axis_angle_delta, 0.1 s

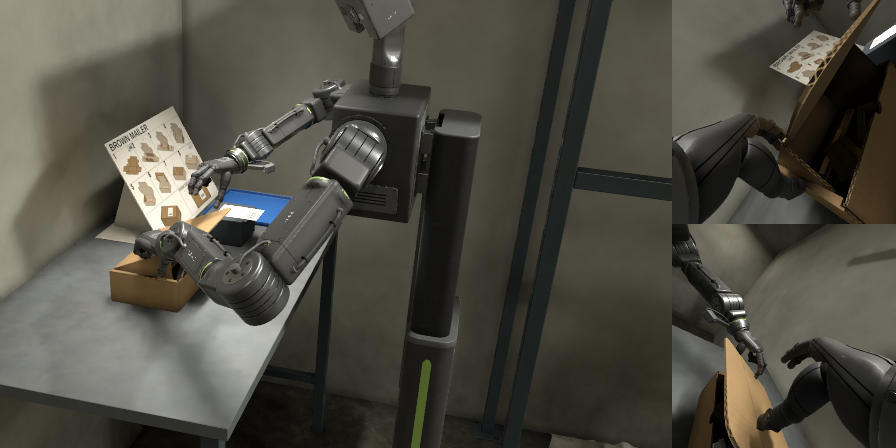R 450 -45 1065, 21 58 -79, 40 69 61, 70, tips 13 -2 104, 20 80 105, 6 80 105, -8 34 55, -18 33 50. L 504 130 969, 36 -25 -90, -72 54 -44, 49, tips 13 -9 105, 20 -72 105, 5 -70 105, -8 -34 56, -18 -33 51. Base. Camera -125 1455 1699, 16 -91 -39, -98 -20 7

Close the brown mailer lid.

right position: -2.7 6.1 2.8; rotation: 0.04 -0.45 0.89 11.2; gripper: 8.0; thumb: 0.0 -0.8 -0.1; index: 0.0 0.9 0.0; middle: 0.0 1.0 0.0; ring: 0.0 0.0 0.0; little: 0.0 0.0 0.0
left position: 0.0 0.0 -0.1; rotation: -0.34 0.90 0.26 0.1; gripper: 4.7; thumb: 0.0 0.0 0.0; index: 0.0 0.5 0.1; middle: 0.0 0.1 0.0; ring: 0.0 -0.1 0.0; little: 0.0 -0.1 0.0
base: 0.0 0.0 0.0
